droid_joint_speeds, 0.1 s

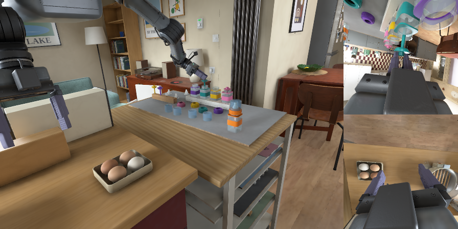R joints -12 -8 20 130 -12 -97 -10, 385 -342 279, 33 -9 -94, -2 -100 9, 94. L joints 49 15 128 84 -3 -94 61, 292 677 177, 82 11 -57, -14 99 0, 15. Torso joints 715. Base. Camera 805 -491 436, -52 77 -37, 84 53 -7

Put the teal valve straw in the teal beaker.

[0.00, 0.00, 0.00, 0.00, 0.00, 0.00, 0.00, 0.00, -0.02, 0.02, 0.02, -0.05, 0.00, 0.03, -0.02, 0.89, 0.000, 0.000, 0.000, 0.00]
